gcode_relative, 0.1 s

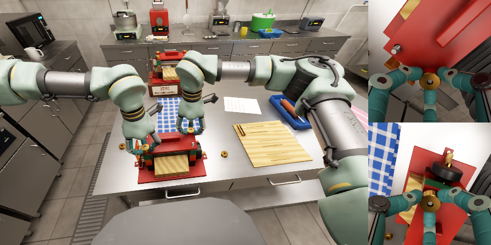R 479 -79 156, 0 0 -100, -98 20 0, 23, tips 0 -19 146, 18 10 146, -17 10 146. L 418 87 156, 0 0 -100, -26 -96 0, 23, tips 0 20 146, 17 -10 146, -17 -9 146. Base. Head -7 45. Camera 109 -10 570, 70 -9 -71, -12 -99 0

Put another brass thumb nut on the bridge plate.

T1 G91 G1 X0.1 Y-0.3 Z-0.1 A0.0 B-0.1 C-11.4 S8.3
T2 G91 G1 X0.4 Y-0.3 Z0.0 A0.0 B0.0 C-11.3 S8.6
